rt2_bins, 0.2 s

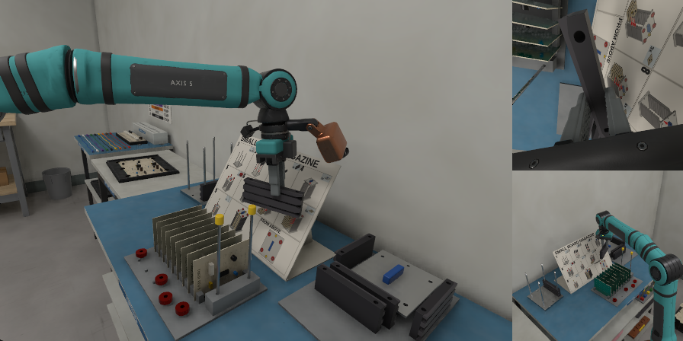R 637 -347 208, 2 -13 -99, 97 25 -1, 19. Base. Camera 120 -718 463, 72 61 -32, 66 -75 4

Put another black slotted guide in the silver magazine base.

0 139 168 138 128 127 152 233 128 128 128
